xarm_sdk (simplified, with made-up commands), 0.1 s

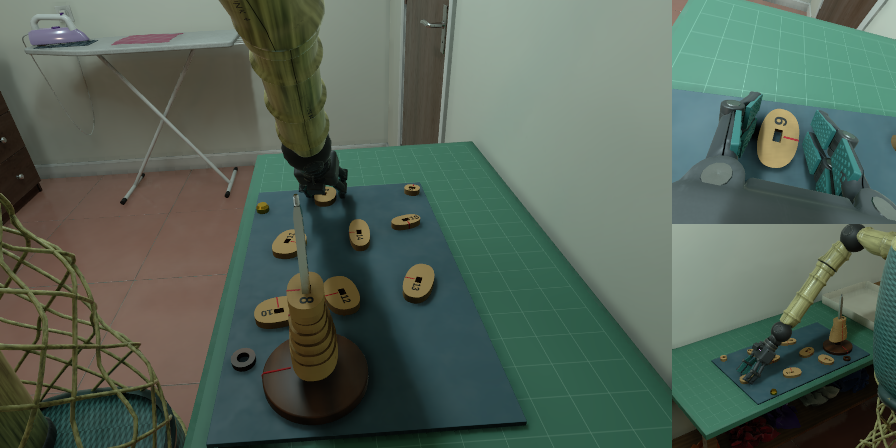R 685 242 40, 15 69 -71, 98 -21 -1, 62. Camera 653 -638 498, 5 84 -54, 99 -9 -5
arm.set_servo_cartesian([684.6, 241.5, 39.6, -179.6, -45.1, 77.5])
arm.set_gripper_position(471)

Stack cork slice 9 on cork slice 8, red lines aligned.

arm.set_servo_cartesian([684.7, 241.6, 39.5, -179.6, -45.1, 77.5])
arm.set_gripper_position(319)
